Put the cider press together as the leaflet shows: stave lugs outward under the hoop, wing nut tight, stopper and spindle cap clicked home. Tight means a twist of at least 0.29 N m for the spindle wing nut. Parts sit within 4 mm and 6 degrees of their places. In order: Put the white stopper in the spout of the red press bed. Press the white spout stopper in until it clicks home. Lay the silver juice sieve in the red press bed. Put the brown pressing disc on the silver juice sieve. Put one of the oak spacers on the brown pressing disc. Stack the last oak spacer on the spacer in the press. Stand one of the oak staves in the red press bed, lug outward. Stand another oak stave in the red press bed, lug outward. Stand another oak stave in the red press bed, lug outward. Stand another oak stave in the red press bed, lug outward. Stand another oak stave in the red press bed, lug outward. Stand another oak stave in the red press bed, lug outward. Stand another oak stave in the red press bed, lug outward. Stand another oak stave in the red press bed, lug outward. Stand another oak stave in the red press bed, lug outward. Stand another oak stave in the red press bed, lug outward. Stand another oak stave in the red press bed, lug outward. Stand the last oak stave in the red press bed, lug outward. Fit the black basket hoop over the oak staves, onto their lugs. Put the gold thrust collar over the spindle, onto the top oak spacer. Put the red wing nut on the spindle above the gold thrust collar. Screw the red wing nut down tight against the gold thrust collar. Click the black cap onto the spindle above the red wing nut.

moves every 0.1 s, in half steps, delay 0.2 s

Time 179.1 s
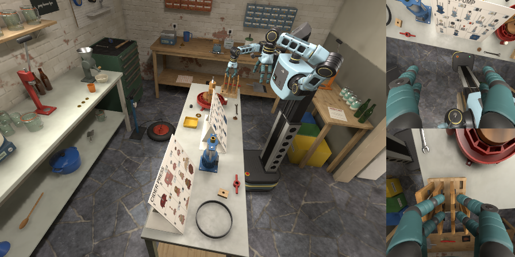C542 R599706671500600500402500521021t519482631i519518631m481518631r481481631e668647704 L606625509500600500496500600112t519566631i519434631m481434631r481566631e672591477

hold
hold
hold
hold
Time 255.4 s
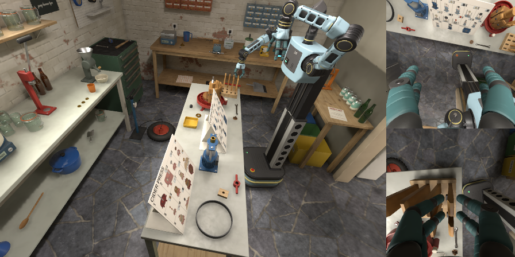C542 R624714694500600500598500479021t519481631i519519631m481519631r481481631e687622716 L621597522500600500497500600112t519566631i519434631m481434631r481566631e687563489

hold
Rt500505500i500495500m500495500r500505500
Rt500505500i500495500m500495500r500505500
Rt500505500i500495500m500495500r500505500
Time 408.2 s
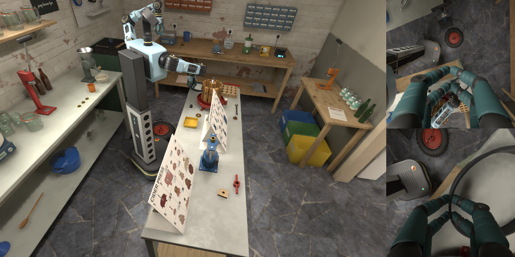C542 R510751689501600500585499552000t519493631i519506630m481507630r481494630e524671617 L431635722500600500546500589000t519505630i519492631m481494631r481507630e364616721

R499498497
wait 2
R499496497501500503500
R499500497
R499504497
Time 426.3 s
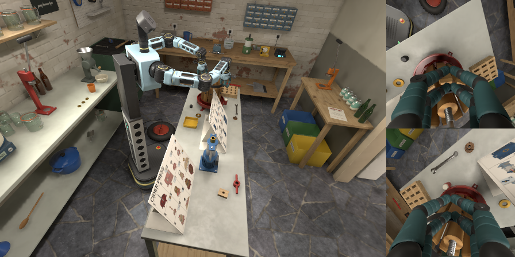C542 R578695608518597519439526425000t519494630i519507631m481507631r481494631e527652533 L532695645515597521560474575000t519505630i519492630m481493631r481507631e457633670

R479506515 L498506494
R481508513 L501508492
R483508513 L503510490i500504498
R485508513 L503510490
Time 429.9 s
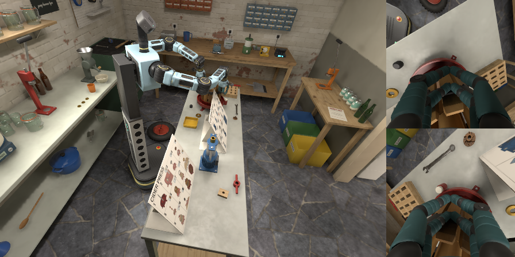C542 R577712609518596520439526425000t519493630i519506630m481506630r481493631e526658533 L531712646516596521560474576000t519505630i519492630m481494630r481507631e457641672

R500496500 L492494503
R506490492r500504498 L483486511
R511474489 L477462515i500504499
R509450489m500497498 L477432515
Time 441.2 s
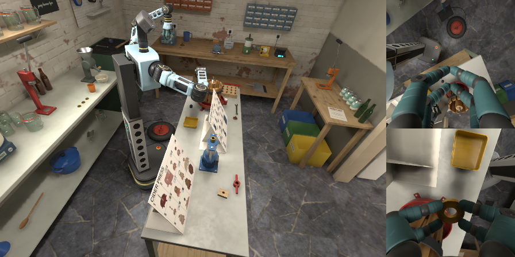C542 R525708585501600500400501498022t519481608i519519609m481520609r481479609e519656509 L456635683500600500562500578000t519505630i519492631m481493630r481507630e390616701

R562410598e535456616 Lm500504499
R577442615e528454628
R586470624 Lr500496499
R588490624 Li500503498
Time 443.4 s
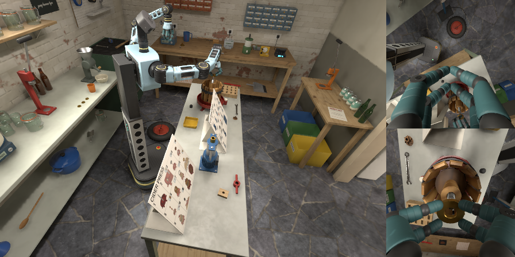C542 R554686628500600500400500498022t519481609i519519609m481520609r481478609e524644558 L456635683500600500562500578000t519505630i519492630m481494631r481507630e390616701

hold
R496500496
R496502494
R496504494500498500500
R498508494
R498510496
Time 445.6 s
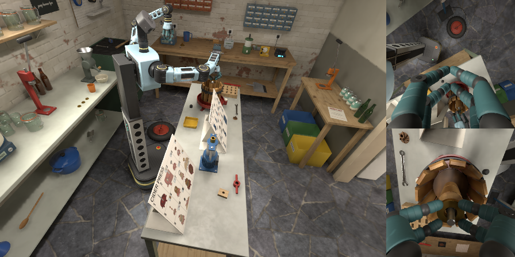C542 R554696627500600500400500497022t519481609i519519609m481520609r481478609e525648557 L456635683500600500562500578000t519505630i519492630m481494630r481507630e390616701

R498512498
R498510498
R498510496
R498510496
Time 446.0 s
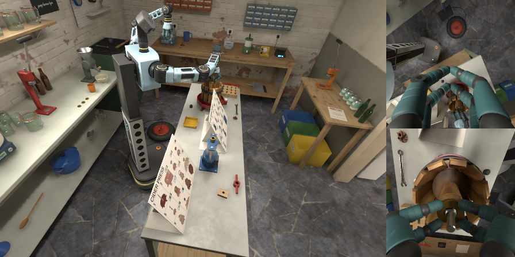C542 R554698627500600500400500497022t519481609i519519609m481520609r481478609e525649557 L456635683500600500562500578000t519505630i519492630m481494630r481507630e390616701

R498512496
R498512498
R498512498
R498508498
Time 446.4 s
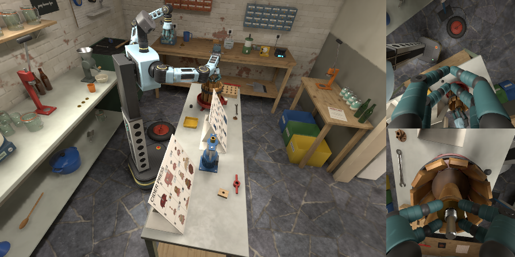C542 R554700627500600500400500497022t519481609i519519609m481520609r481478609e525650557 L456635683500600500562500578000t519505630i519492630m481494630r481507630e390616701

R498504496
hold
hold
R500498498 Li500503499
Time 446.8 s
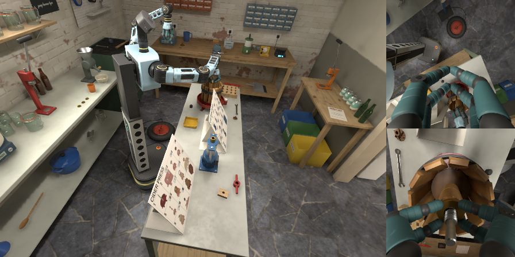C542 R554701627500600500400500497021t519482609i519519610m481520609r481478609e524651557 L455635683500600500562500578000t519505630i519492630m481494630r481507630e390616701

hold
hold
Rt500505497i500494496
hold
hold
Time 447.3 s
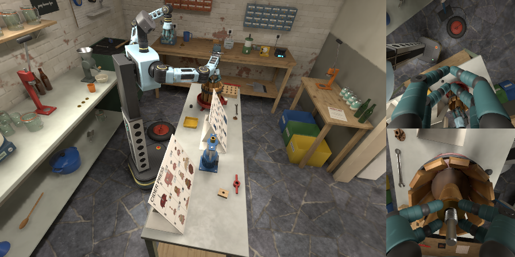C542 R554701627500600500400500497021t519482609i519519610m481520609r481478609e524651557 L456635683500600500562500578000t519505630i519492631m481494630r481507630e390616701

R498500496t500503499i500496498m500494497r500506497
Rt500501500i500499500m500499500r500501500
Rt500498500i500502500m500502500r500498500
Rt500496500i500504500m500504500r500496501 Lr500496499
Rt500492501i500508501m500507502r500494503
Rt500492503i500508503m500506503r500490506
Rr500493505
Rr500499501
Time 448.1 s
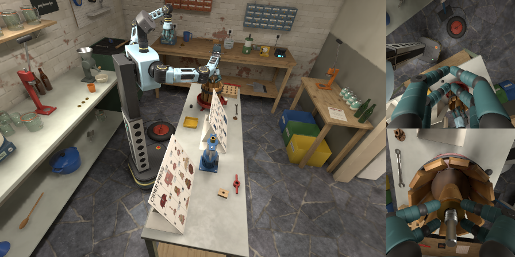C542 R554701627500600500400500497032t519476610i519524610m481525610r481474611e524651557 L456635683500600500562500578000t519505630i519492631m481493630r481506630e390616701

hold
Rr500502498
R498492498
R498478498
R496460498
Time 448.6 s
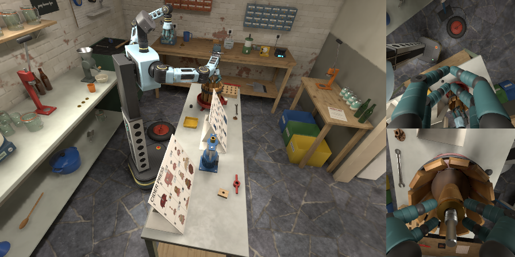C542 R554701627500600500400500497040t519472612i519528613m481528612r481472613e524651557 L456635683500600500562500578000t519505630i519492631m481493630r481506631e390616701

R496444498
R498438498
R498442498
R498456498
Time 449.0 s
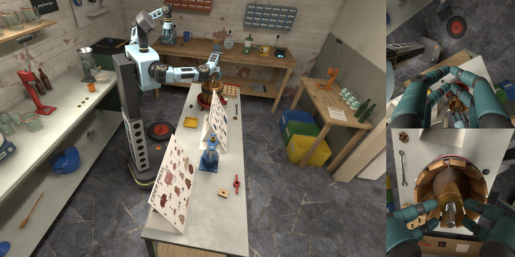C542 R554693627500600500400500498040t519472612i519528613m481528612r481472612e525647557 L456635683500600500562500578000t519505630i519492631m481493630r481506631e390616701

R498474498
hold
hold
hold
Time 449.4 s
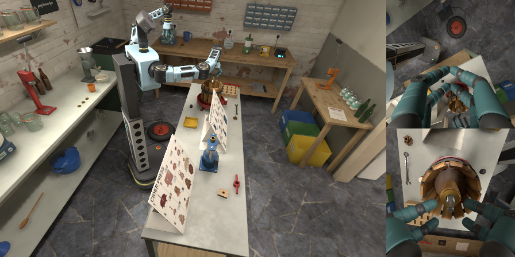C542 R554687628500600500400500497040t519472612i519528613m481528612r481472612e524644558 L456635683500600500562500578000t519505630i519492631m481493630r481506631e390616701

hold
Rt500496504i500503504m500504504r500497504 Li500504498
Rt500486513i500514513m500515513r500486513
Rt500473518i500527518m500528518r500473518
Rt500470514i500531514m500531515r500469515
Rt500477506i500521508m500520508r500479508
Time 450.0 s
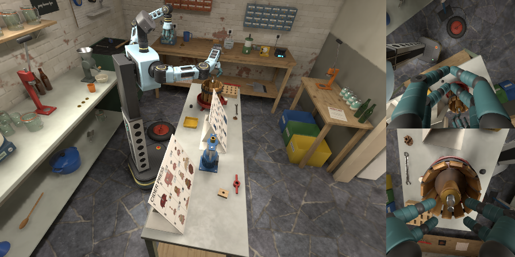C542 R554687628500600500400500497050t519467618i519532617m481532617r481468617e524644558 L456635683500600500562500578000t519505630i519492630m481493630r481506631e390616701

Ri500514501m500514501r500486501
Li500503499
hold
R498498496t500503500i500497500m500496500r500503500 Lr500497499
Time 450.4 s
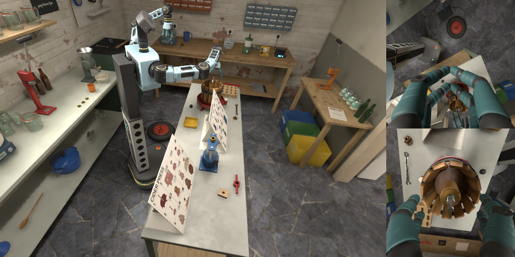C542 R554687628500600500400500497111t519435631i519562632m481562632r481438632e524644558 L456635683500600500562500578000t519505630i519492630m481493630r481506631e390616701

R499484490500502500500t500512500i500488500m500488500r500512500
R499466480500506500500i500488500m500488500r500512500
R501454446500510500500t500510500i500489500m500489500r500511500 Lr500497498
R506456404500514500500t500510500i500489500m500489500r500511500
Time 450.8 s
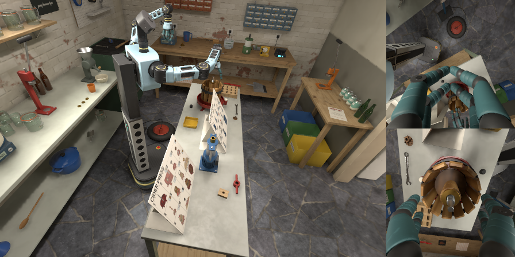C542 R554687627500600500400500498106t519439632i519561632m481561631r481439631e524644557 L456635683500600500562500578000t519505630i519492630m481493630r481507631e390616701

R509468362500516500500t500511500i500489500m500489500r500511500
R512480338500516500500t500510500i500489500m500489500r500511500
R511490328500516502500t500510500i500489500m500489500r500511500 Lr500497499
R511496328500516502500t500511500i500489500m500489500r500511500
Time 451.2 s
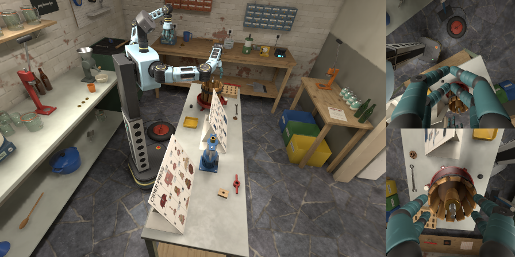C542 R555679610501600500400501507074t519455632i519545632m481545631r481455631e527643537 L456635683500600500562500578000t519505630i519492630m481493630r481507630e390616701

R511500328498516502500t500511500i500489500m500489500r500511500
R511500330498516502500t500502499i500497499m500496499r500504499
R511500330498516502500t500506498i500490498m500490498r500510498
R509500328498518504500t500502500i500498500m500499500r500501500
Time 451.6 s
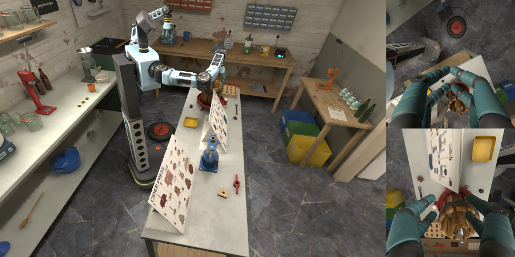C542 R558678584502600501401501515052t519466632i519534632m481535631r481466632e524644517 L456635683500600500562500578000t519505630i519492630m481493630r481507630e390616701

R509498328498518502500t500506499i500493499m500493499r500507499
R509498328498516502500t500500501i500499500m500499500r500501500
R511498330498516502500t500501500i500500501m500500501r500500501
R511498330498516502500t500499501i500502501m500502501r500498501
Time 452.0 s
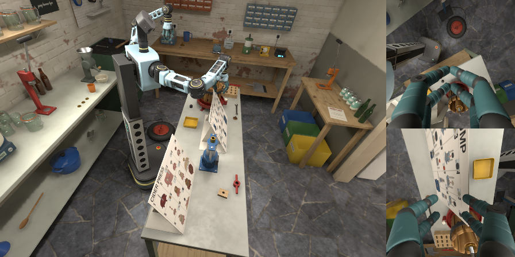C542 R560678550501600501404500527040t519471631i519528631m481528630r481472630e509644492 L456635683500600500562500578000t519505630i519492630m481493630r481507630e390616701

R511500330498516500500 Lr500496499
R509500328498516500500
R509498328498516500500
R509498328498518500500
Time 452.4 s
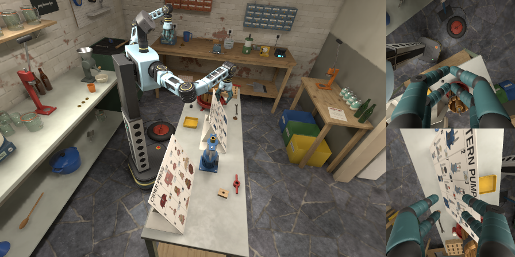C542 R562678520500600501407500536042t519471631i519529631m481529631r481471631e497643482 L456635683500600500562500578000t519505630i519492630m481493630r481507630e390616701

R511502330498518500500
R511508332498518498500e485502489
R508522342498518498500e494506496
R507538358496518498500
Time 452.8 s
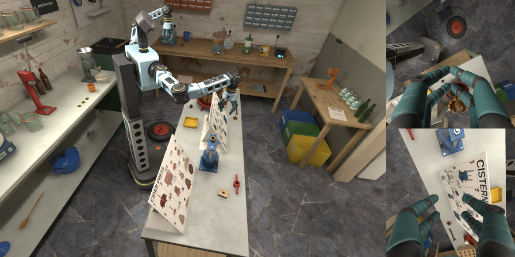C542 R564678494500600501410499544042t519471632i519529631m481529631r481471631e492642478 L456635682500600500562500578000t519505630i519492630m481493630r481506631e390616701

R502550398496514500500
R500554442496510500500
R498540476
hold
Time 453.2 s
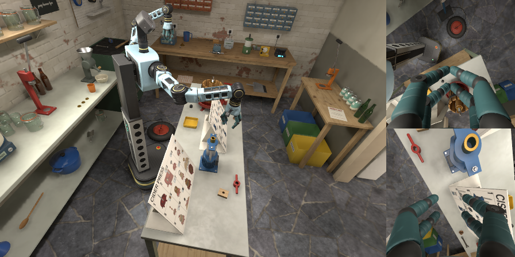C542 R566684469500600502415499553042t519471632i519529631m481529631r481471631e492643478 L456635682500600500562500578000t519505630i519492630m481493630r481506631e391616701

R498504500498502498500
hold
hold
hold
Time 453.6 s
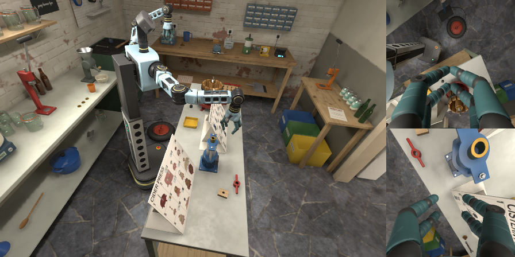C542 R566690466500600500417500555042t519471632i519529631m481529631r481471631e491643478 L456635683500600500562500578000t519505630i519492630m481493630r481506631e391616701

R496498500 B496496503
R496498500 B488486508
B478475515
Lr500497498 B469466520
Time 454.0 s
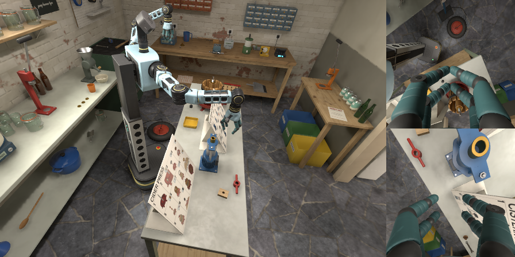C542 R567689466500600500416500555042t519471632i519529631m481529631r481471631e491643476 L455636682500600499561501579000t519505630i519492630m481493630r481506631e389616697

B463459524
B461456526
B462456527
Lr500497499 B465460524
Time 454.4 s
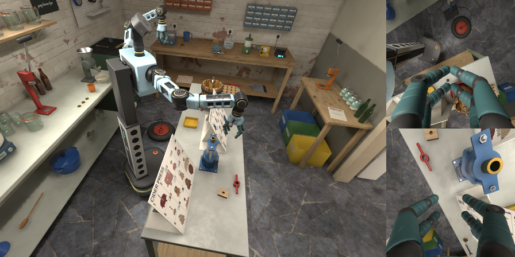C542 R569689455501600500413500550042t519471632i519529631m481529631r481471631e493643464 L444635663500600500557500582000t519505630i519492630m481493630r481506630e380616681

B471467520
B479477514
B489488508
B493494504
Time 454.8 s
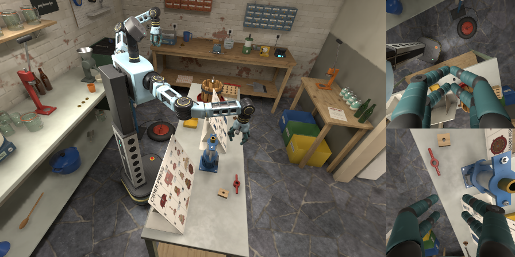C542 R575690444500600501410500544042t519471632i519529631m481529631r481471631e498643448 L436635643500600500551500586000t519505630i519492630m481493630r481507630e370616656

B488491507
B477482514
B466473520
B459467524
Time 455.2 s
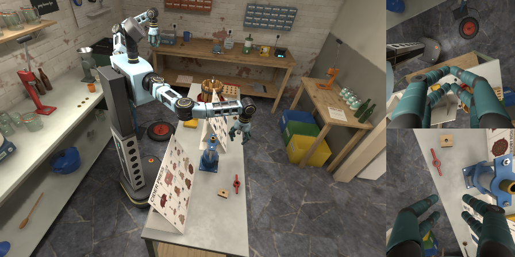C542 R576689444500600499409500542042t519471632i519529631m481529631r481471631e499643443 L433636641500600499549501587000t519505630i519492630m481493630r481507630e366616648

B455463527
B454463528
B457466526
Lr500496499 B464471522
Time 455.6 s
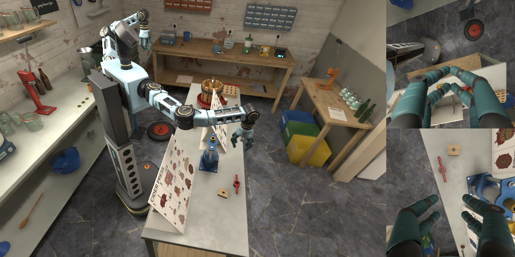C542 R577689431501600501406500535042t519471632i519529631m481529631r481471631e501643428 L420634616500600500542499591000t519505630i519492630m481493630r481507630e354616624

Lm500504499 B474478516
B485488509
B492495504
B489494506
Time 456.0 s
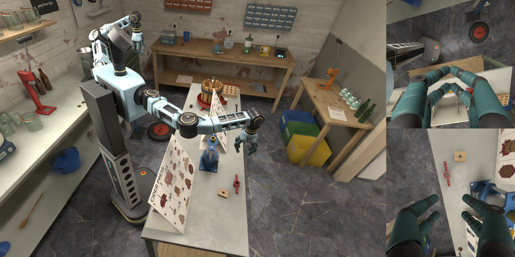C542 R580690424500600501404500529042t519471632i519529631m481529631r481471631e504643416 L412635600500600500537500593000t519505630i519492630m481493630r481506631e345616601

B477487512
B465479519
B455473523
B450470526
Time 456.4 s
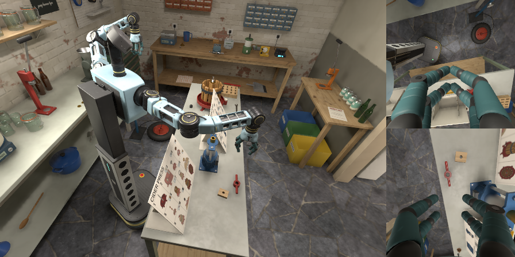C542 R581689423500600499403500526042t519471632i519529631m481529631r481471631e505643408 L407636594500600499534501594000t519505630i519492630m481494631r481507631e338616587

B449469526
B453471525
B459476522
B469482517
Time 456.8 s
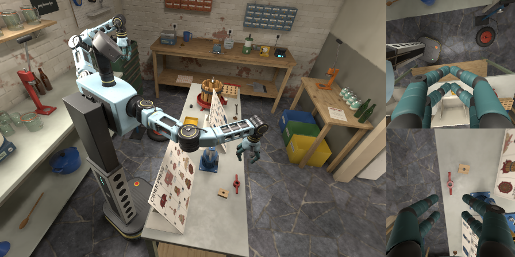C542 R581690408500600501402500519042t519471632i519529631m481529631r481471631e507643392 L394634565500600501526499596000t519505630i519492630m481493631r481507631e327616558

B482489510
hold
hold
Lr500497498
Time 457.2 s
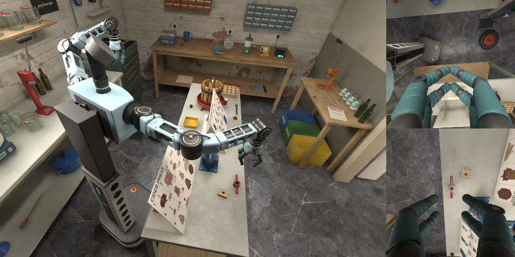C542 R581689405500600501401500515042t519471632i519529631m481529631r481471631e508643385 L389634554500600501523499597000t519505630i519492630m481493631r481507631e323616545

hold
Lm500503498
hold
hold
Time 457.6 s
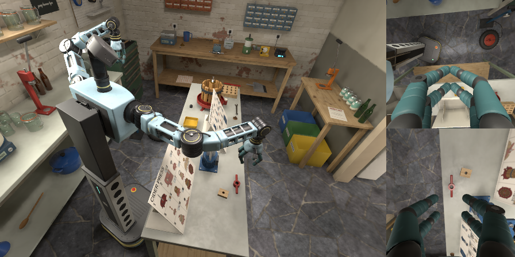C542 R582690407500600500401500515042t519471632i519529631m481529631r481471631e508643386 L390635557500600500523500597000t519505630i519492630m481494631r481507630e323616545

Lm500503499
hold
hold
hold
